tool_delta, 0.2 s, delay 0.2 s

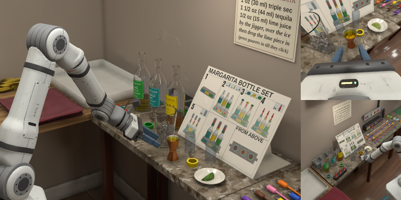R 17 787 1525, 81 58 6, 7 0 -100, 50. Base. Camera 865, 0 38 92, 100 0 0

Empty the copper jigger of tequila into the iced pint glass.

R500500553500500500500
